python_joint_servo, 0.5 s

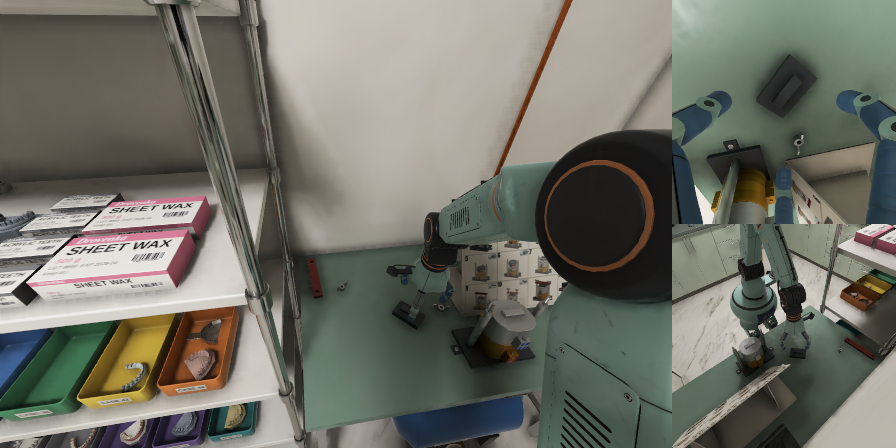R joints 11 15 113 2 38 28, 439 -92 103, 10 -3 -99, 75 -65 10, 105, tips 0 -60 146, 53 30 147, -53 30 147. Torso joints 278. Base. Camera 59 196 663, 79 -13 -60, -16 -99 0
arm.servo_j([0.199, 0.260, 1.978, 0.029, 0.665, 0.493])
arm.gripper.move(0.105)
arm.move_thumb(0.000, -0.060, 0.146)
arm.move_index(0.053, 0.030, 0.147)
arm.move_middle(-0.053, 0.030, 0.147)
torso.move(0.278)
base.move(0.000, 0.000, 0.000)

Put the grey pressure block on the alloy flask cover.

arm.servo_j([0.192, 0.422, 1.833, 0.037, 0.760, 0.636])
arm.move_thumb(0.000, -0.061, 0.146)
arm.move_index(0.053, 0.030, 0.146)
arm.move_middle(-0.053, 0.030, 0.146)
